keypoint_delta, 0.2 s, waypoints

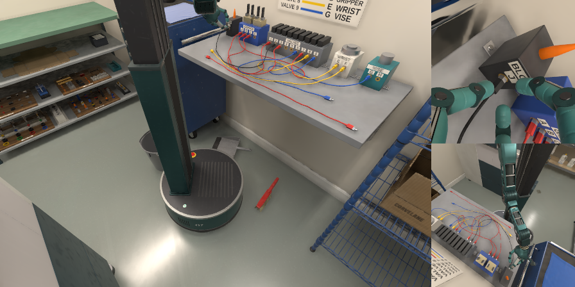R 35 435 1383, 60 65 46, 79 -38 -49, 29, tips 0 -21 153, 22 13 154, -18 10 152. Base. Camera 1391, -2 72 69, 100 3 0

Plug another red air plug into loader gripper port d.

R491487449478498516478501534i497498498m500500500 B500500500
